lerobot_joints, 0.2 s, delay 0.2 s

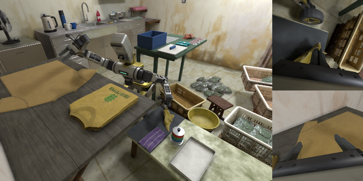R joints 130 33 -77 86 60 -106 -120, 515 -226 640, 81 -35 -46, -39 -92 1, 110. L joints -61 7 56 133 51 -114 49, -35 391 46, -34 -23 -91, -93 20 29, 3. Torso joints 5. Base. Camera 1018 773 1003, -68 -47 -56, -56 83 -2
{"right_j1.pos": 130.4, "right_j2.pos": 32.8, "right_j3.pos": -77.5, "right_j4.pos": 86.4, "right_j5.pos": 60.1, "right_j6.pos": -106.3, "right_j7.pos": -119.6, "right_grip.pos": 100, "left_j1.pos": -61.4, "left_j2.pos": 7.0, "left_j3.pos": 56.3, "left_j4.pos": 132.9, "left_j5.pos": 51.0, "left_j6.pos": -114.1, "left_j7.pos": 49.3, "left_grip.pos": 3, "t1.pos": 5.4, "forward.pos": 0.0, "left.pos": 0.0, "turn_left.pos": 0.0}

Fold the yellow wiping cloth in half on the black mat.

{"right_j1.pos": 130.4, "right_j2.pos": 32.8, "right_j3.pos": -77.5, "right_j4.pos": 86.4, "right_j5.pos": 60.1, "right_j6.pos": -106.3, "right_j7.pos": -119.6, "right_grip.pos": 100, "left_j1.pos": -61.8, "left_j2.pos": 6.6, "left_j3.pos": 56.2, "left_j4.pos": 133.1, "left_j5.pos": 50.8, "left_j6.pos": -113.9, "left_j7.pos": 49.0, "left_grip.pos": 5, "t1.pos": 5.4, "forward.pos": 0.0, "left.pos": 0.0, "turn_left.pos": 0.0}
